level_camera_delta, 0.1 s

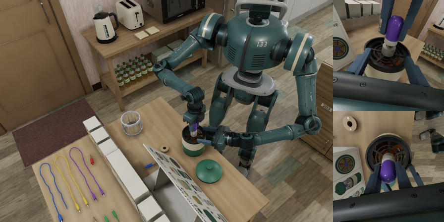R 72 967 784, -1 100 0, 67 0 74, 28. L 112 1006 764, -88 25 42, 43 0 90, 71. Base. Camera 1944, -5 73 68, 100 6 0

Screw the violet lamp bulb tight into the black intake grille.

R500502500500501500498 L501506500500500498501
